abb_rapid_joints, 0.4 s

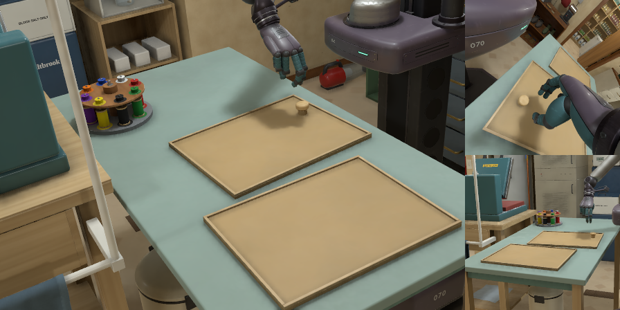R joints 81 44 64 130 -8 44 -107, 302 -17 891, 0 0 -100, -8 100 0, 41, tips 15 18 124, 24 75 125, 7 75 125, -10 40 66, -21 39 59. Torso joints 675. Base. Camera 1058 1156 1501, -38 -77 -51, -87 49 -10
MoveAbsJ [81.0,44.4,64.4,130.3,-8.0,44.0,-106.7], vmax, fine, tool0;
g_MoveTo 41.2;
Set_thumb [15.2,18.4,124.1];
Set_index [24.1,74.5,125.4];
Set_middle [6.6,74.7,125.1];
Set_ring [-10.0,40.1,65.8];
Set_little [-21.4,39.3,59.3];
Set_torso [675.3];
Set_base [0.0,0.0,0.0];

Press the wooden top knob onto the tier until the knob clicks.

MoveAbsJ [74.8,50.5,55.3,133.8,-14.4,35.0,-107.5], vmax, fine, tool0;
g_MoveTo 41.1;
Set_thumb [15.3,18.5,124.2];
Set_index [24.0,74.6,125.4];
Set_middle [6.5,74.4,125.1];
Set_ring [-10.1,40.2,65.3];
Set_little [-21.1,39.2,59.4];
Set_base [0.0,0.1,0.0];
